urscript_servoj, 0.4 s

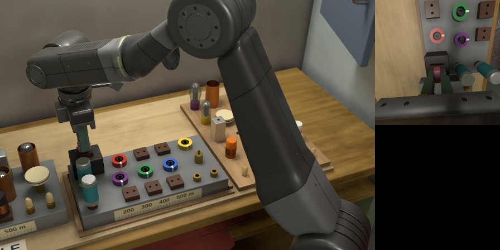R joints -35 39 70 0 71 132, 551 270 930, 0 0 -100, -99 12 0, 12. Torso joints 375. Base. Camera -268 468 1575, 70 -40 -59, -49 -87 1
servoj([-0.6185, 0.6806, 1.2269, 0.0006, 1.2342, 2.3092])
rq_move(228)
set_torso([0.375])
set_base([0.000, 0.000, 0.0000])

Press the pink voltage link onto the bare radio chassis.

servoj([-0.6180, 0.6803, 1.2205, 0.0002, 1.2423, 2.3085])
rq_move(203)
